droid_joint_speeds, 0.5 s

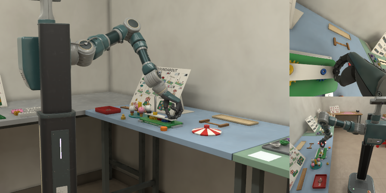R joints 134 56 97 122 149 44 65, -26 -602 55, 1 -1 -100, -26 -97 1, 18, tips 11 32 124, 24 63 125, 7 66 125, -10 43 56, -22 41 51. Torso joints 655. Base. Camera -1556 307 424, 89 -44 -15, -44 -90 0

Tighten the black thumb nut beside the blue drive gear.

[0.00, 0.00, -0.01, 0.00, -0.02, -0.01, 0.00, 0.77, -0.021, -0.049, 0.017, 0.004, 0.022, 0.007, 0.004, 0.032, 0.012, 0.000, 0.000, 0.000, 0.000, 0.000, 0.000, 0.000, 0.000, 0.000, -0.002]
